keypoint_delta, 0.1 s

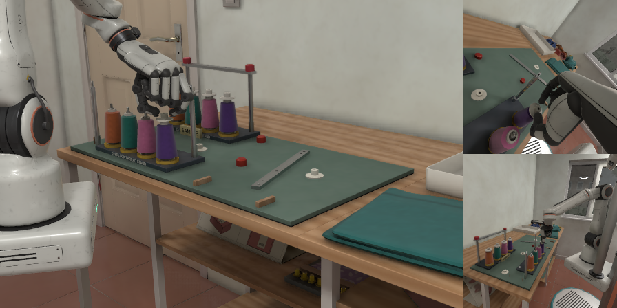R -172 329 1460, 3 100 -6, 91 -5 -42, 14, tips 24 41 154, 26 89 157, 9 63 96, -14 59 85, -31 57 77. Base. Camera 466, -1 28 96, 100 3 0

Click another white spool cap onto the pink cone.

R500500500504501498496501502t500503501i499501500m500499507r501497505l501498504 B500500500
